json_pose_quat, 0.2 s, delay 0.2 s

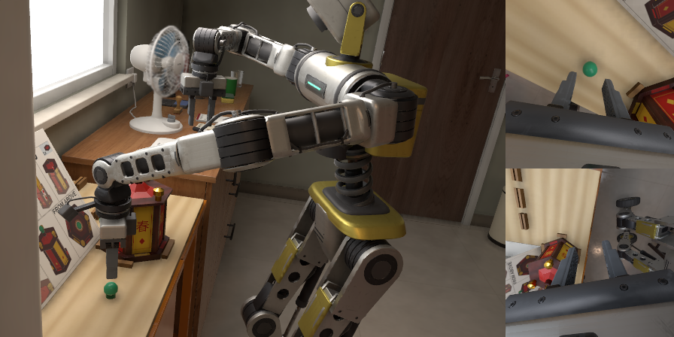R 318 -241 1023, 0 0 -100, -100 -7 0, 38. L 535 113 810, 0 0 -100, 4 -100 0, 41. Base. Camera 530 990 1373, -27 -90 -35, -96 24 12
{"right": {"position": [0.318, -0.241, 1.023], "rotation": [0.001, -0.731, 0.683, -0.001], "gripper": 0.038}, "left": {"position": [0.535, 0.113, 0.810], "rotation": [0.000, 1.000, 0.020, 0.000], "gripper": 0.041}, "base": [0.000, 0.000, 0.000]}

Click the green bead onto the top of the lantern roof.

{"left": {"position": [0.536, 0.113, 0.785]}}
